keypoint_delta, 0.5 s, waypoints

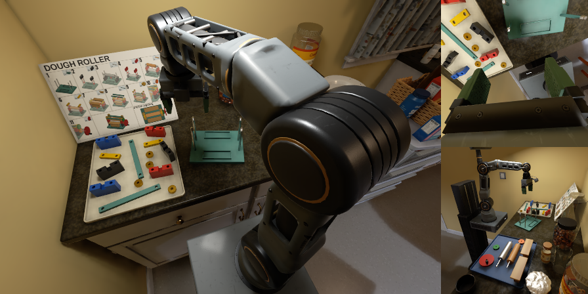R -89 332 413, 1 100 10, 100 -1 4, 89. Base. Camera 602, 0 78 63, 100 0 0

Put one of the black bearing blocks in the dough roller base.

R407615499552490596522490477 B500500500
